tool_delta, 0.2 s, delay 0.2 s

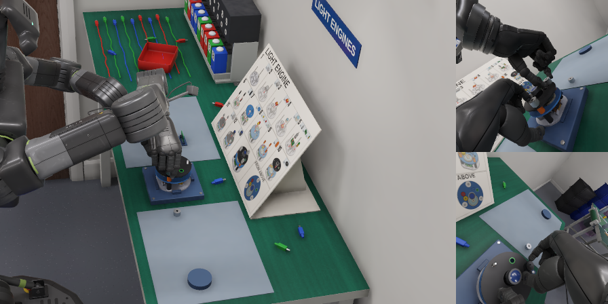R -60 1163 1442, 0 100 0, 39 0 -92, 12, tips 15 28 124, 15 66 126, 7 44 74, -10 40 66, -22 39 59. L -81 1185 1521, 45 84 -30, -70 54 47, 29, tips 15 -16 124, 15 -77 125, 6 -44 74, -10 -40 66, -21 -39 60. Base. Camera 1246, 5 60 79, 100 -8 0

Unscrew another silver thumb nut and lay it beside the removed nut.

R500501499500500500492t500504500i500492500m500500499r500500499l500500499 L500502502499500500498t500500500i501505499m500500501r500501500l500499500 B500500500
